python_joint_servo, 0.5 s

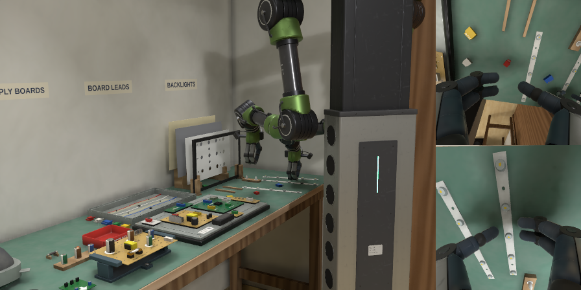R joints -38 17 61 -46 -71 -93, 523 12 802, 5 -6 -100, -80 59 -8, 29, tips 0 -23 129, 12 22 131, -12 24 131. L joints 16 -21 121 33 -72 127, 383 241 914, 4 -3 -100, 82 -57 5, 28, tips 0 23 130, 12 -22 131, -12 -22 130. Torso joints 734. Base. Camera -1396 683 1267, 98 -16 -15, -16 -99 -2
right.servo_j([-0.659, 0.290, 1.071, -0.801, -1.242, -1.625])
right.gripper.move(0.029)
right.move_thumb(0.000, -0.023, 0.129)
right.move_index(0.012, 0.022, 0.131)
right.move_middle(-0.012, 0.024, 0.131)
left.servo_j([0.274, -0.372, 2.114, 0.582, -1.261, 2.221])
left.gripper.move(0.028)
left.move_thumb(0.000, 0.023, 0.130)
left.move_index(0.012, -0.022, 0.131)
left.move_middle(-0.012, -0.022, 0.130)
torso.move(0.734)
base.move(0.000, 0.000, 0.000)

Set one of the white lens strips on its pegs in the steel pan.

right.servo_j([-0.615, -0.012, 1.511, -0.622, -1.448, -1.554])
right.gripper.move(0.028)
right.move_middle(-0.012, 0.022, 0.131)
